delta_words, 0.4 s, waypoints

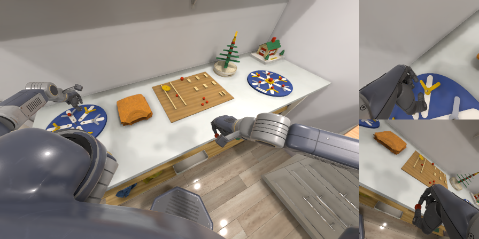R 160 450 251, 0 100 0, -34 0 94, 5, tips 18 32 107, 18 60 108, 6 46 63, -10 43 56, -22 42 51. L -571 516 482, -1 100 0, 42 0 -91, 18, tips 17 -24 106, 17 -70 108, 6 -44 74, -10 -41 65, -21 -39 59. Base. Head 20 53. Camera 583, 0 80 60, 100 0 0

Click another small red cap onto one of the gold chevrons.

R right 0 close 5t500503498i501494496m500500500r500500500l501500500 L right 146 up 3 away 40 cw 1 open 1t500500500m500500500r500501501l500500500 B500500500 E499500
